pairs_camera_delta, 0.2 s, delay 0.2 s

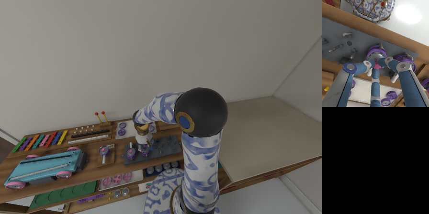R -93 239 652, -1 76 65, -100 3 -5, 10, tips 0 -9 146, 13 8 146, -13 8 146. Base. Camera 1485, 0 -75 -66

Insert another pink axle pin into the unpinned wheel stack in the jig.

position x=+1 y=+9 z=+8 rotation rx=+0.0 ry=+0.6 rz=-0.1 grip=-10 thumb thumb_x=+0 thumb_y=+12 thumb_z=-7 index index_x=-16 index_y=-9 index_z=-9 middle middle_x=+17 middle_y=-9 middle_z=-9 | base forward=+0 left=+0 turn_left=+0.0
